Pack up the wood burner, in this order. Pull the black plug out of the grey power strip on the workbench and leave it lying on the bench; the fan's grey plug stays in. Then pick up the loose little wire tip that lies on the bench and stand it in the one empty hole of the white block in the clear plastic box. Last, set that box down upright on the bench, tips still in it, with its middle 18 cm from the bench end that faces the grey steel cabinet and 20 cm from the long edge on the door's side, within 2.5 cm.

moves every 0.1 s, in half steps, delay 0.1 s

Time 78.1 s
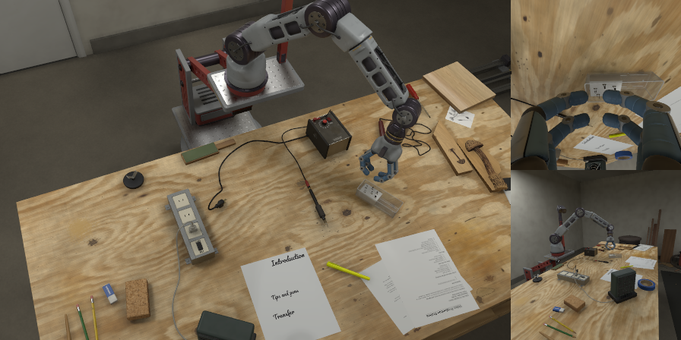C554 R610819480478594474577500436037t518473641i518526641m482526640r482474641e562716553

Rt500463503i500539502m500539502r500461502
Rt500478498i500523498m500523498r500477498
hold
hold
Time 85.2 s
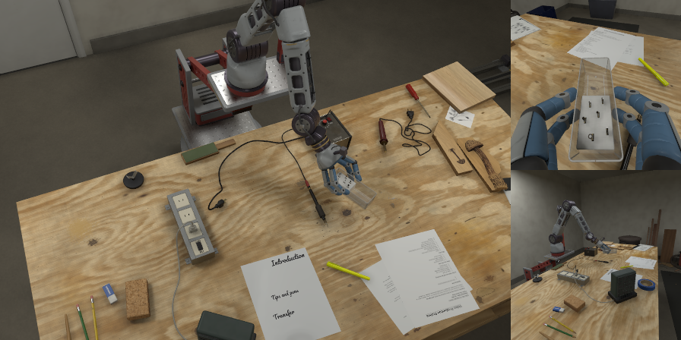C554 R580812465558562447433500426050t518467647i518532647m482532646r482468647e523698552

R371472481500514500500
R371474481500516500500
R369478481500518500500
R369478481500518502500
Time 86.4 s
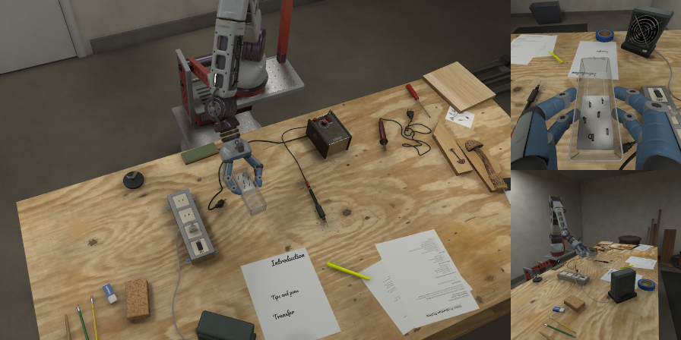C554 R497801453530562427407500463049t518467647i518532647m482532646r482468647e493692561

R369492481500528500500
R369494479500526502500
R369498479500528502500
R369498481500528502500
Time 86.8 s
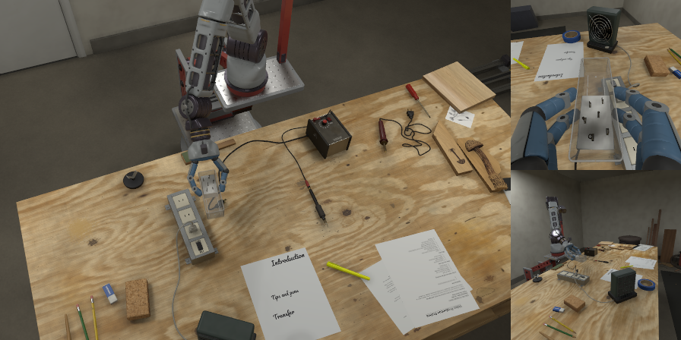C554 R469800449515562423402500481049t518467647i518532647m482532646r482468647e485694559

R369498481500528500500
R369502479500528500500
R369506479500528500500
R369512479500528502500
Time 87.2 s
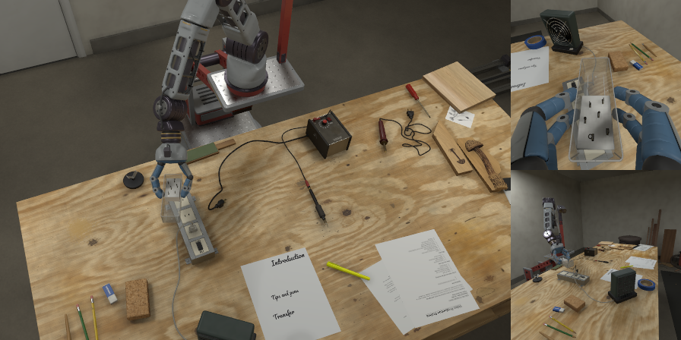C554 R442800445500562421400501500049t518467647i518532647m482532646r482468647e476698556

R369518481500526502500
R371526479500526502500
R373534479500526500500
R375540479500526500500
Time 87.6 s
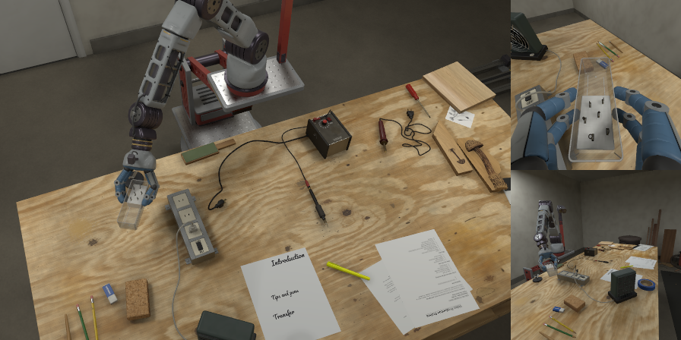C554 R414806441486562423402500518049t518467647i518532647m482532646r482468647e465706549

R379550481498524500500
R383558482498524502500
R391562482500522502500
R401562483500520502500
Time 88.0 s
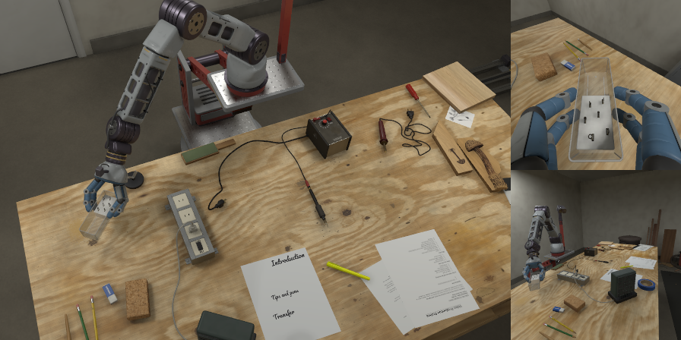C554 R390817438473562426406500534049t518467647i518532647m482532646r482468647e453719542

R427566486500514500500
R454568492500508500500
R480556497
R494544498
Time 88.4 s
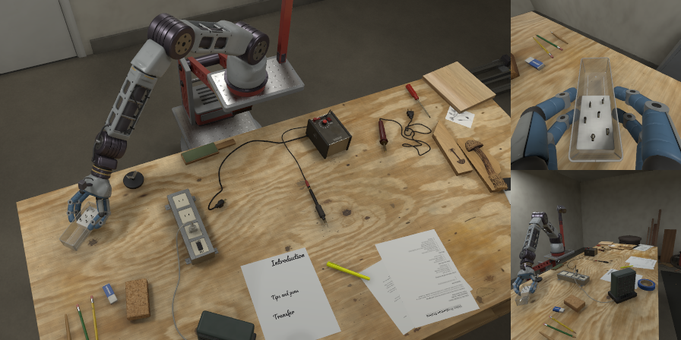C554 R378830436468562428409500540049t518467647i518532647m482532646r482468647e446730537

R500532500
R502524500500502500500
R502512500
hold
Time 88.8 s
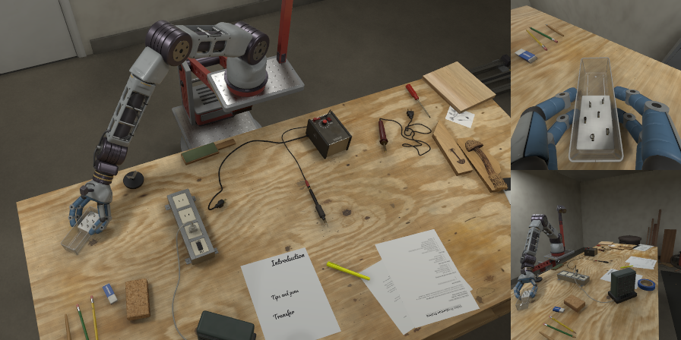C554 R378835436468562428409500541049t518467647i518532647m482532646r482468646e445733535

hold
Rt500504499i500495499m500496499r500505499
Rt500499500i500499500m500500501r500500501
Ri500501500m500501500r500499500
R500506500t500499500
Ri500501500m500501500r500499500
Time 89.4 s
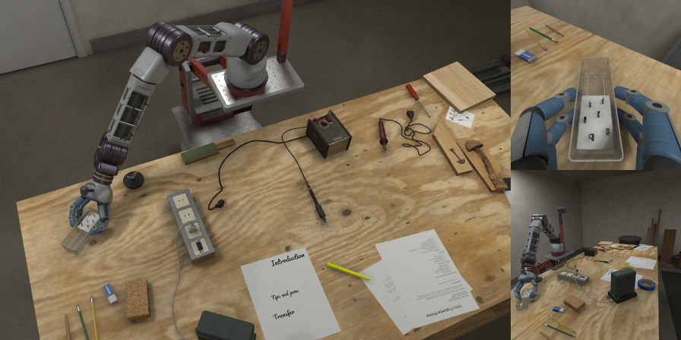C554 R378835436468562428409500541053t518465647i518534647m482533646r482466647e445733535

Rt500499500i500501500m500502500r500499500
Rt500495500i500505500m500507500r500494500
Rt500492500i500508500m500512500r500490500
Rm500514500r500488500
Ri500505500m500513501r500489500
Rm500511501r500491500
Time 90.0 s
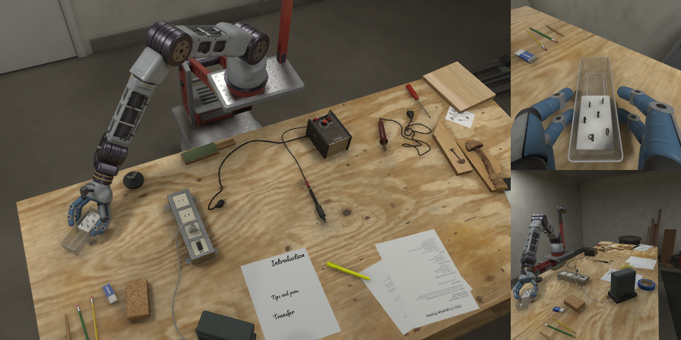C554 R378835436468562428409500541068t518458647i518541647m482541646r482458646e445733535

hold
R502494504t500497500i500503500m500511500
R505474510i500503500r500501500
R509450521m500504499r500502500
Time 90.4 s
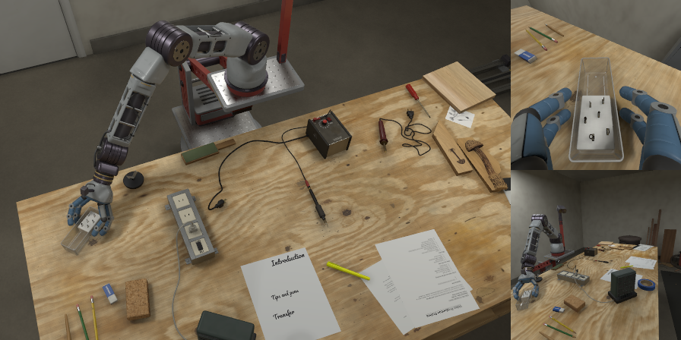C554 R378834437467562429409500541072t518456647i518544647m482550647r482451646e445731536

R514434531t500499500m500496500
R520424543m500494500r500502500
R527420558m500495500
R527428558m500497500
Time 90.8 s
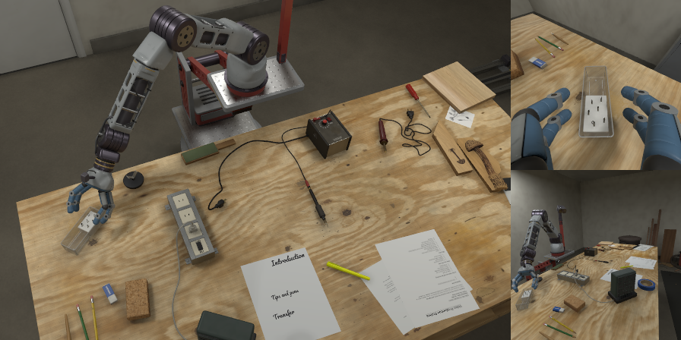C554 R382820444467562428409500541075t518454647i518545647m482548646r482453646e451718545

R522446545
R513470525
R505486510
hold
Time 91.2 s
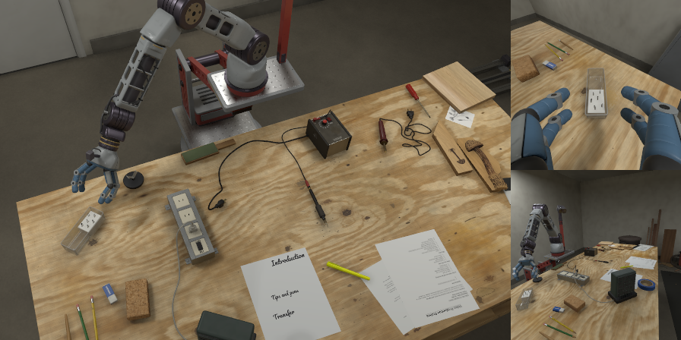C554 R386810452468562428409500541075t518454647i518545647m482547646r482454646e455710551

R500500500
hold
hold
hold
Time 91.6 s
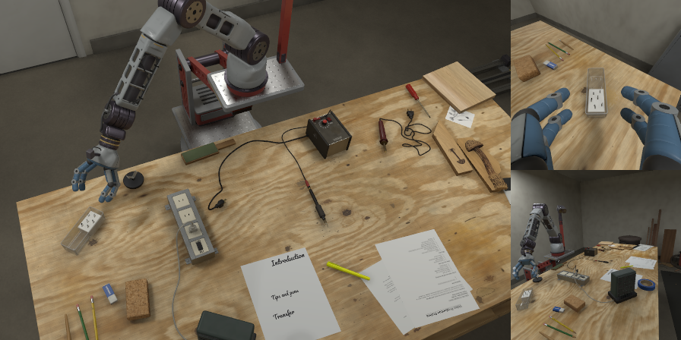C554 R386810452468562428409500541075t518454647i518545647m482547646r482454646e455710551

hold
hold
hold
hold
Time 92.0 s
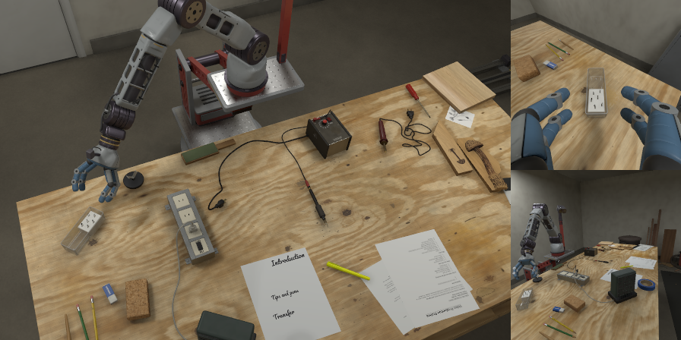C554 R386810452468562428409500541075t518454647i518545647m482547646r482454646e455710551

done
